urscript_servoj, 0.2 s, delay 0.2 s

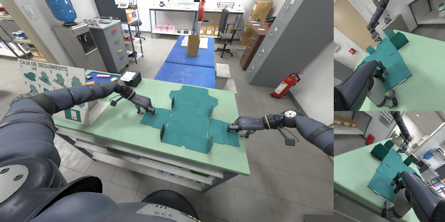R joints 68 56 -85 82 131 -61 -85, 517 -231 3, 0 21 -98, -1 98 21, 29, tips 16 17 107, 16 78 108, 6 44 75, -10 40 66, -21 39 60. L joints 72 59 -90 81 135 -61 -88, 513 258 3, 1 -21 -98, -1 98 -21, 29, tips 16 -17 107, 16 -77 108, 6 -44 75, -10 -40 66, -21 -39 59. Torso joints 684. Base. Head 16 49. Camera 125 22 533, 64 19 -75, 28 -96 0
servoj([1.1904, 0.9828, -1.4807, 1.4253, 2.2884, -1.0699, -1.4805]) # right
rq_move(178) # right
set_thumb([0.016, 0.017, 0.107]) # right
set_index([0.016, 0.078, 0.108]) # right
set_middle([0.006, 0.044, 0.075]) # right
set_ring([-0.010, 0.040, 0.066]) # right
set_little([-0.021, 0.039, 0.060]) # right
servoj([1.2512, 1.0344, -1.5771, 1.4184, 2.3578, -1.0607, -1.5397]) # left
rq_move(178) # left
set_thumb([0.016, -0.017, 0.107]) # left
set_index([0.016, -0.077, 0.108]) # left
set_middle([0.006, -0.044, 0.075]) # left
set_ring([-0.010, -0.040, 0.066]) # left
set_little([-0.021, -0.039, 0.059]) # left
set_torso([0.684])
set_base([0.000, 0.000, 0.0000])
set_head([0.2865, 0.8473])

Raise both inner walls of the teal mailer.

servoj([1.2085, 0.9648, -1.5146, 1.4383, 2.2926, -1.0383, -1.4644]) # right
set_thumb([0.016, 0.017, 0.106]) # right
set_middle([0.006, 0.043, 0.074]) # right
servoj([1.2691, 1.0141, -1.6100, 1.4309, 2.3636, -1.0289, -1.5252]) # left
set_base([0.000, 0.000, 0.0004])
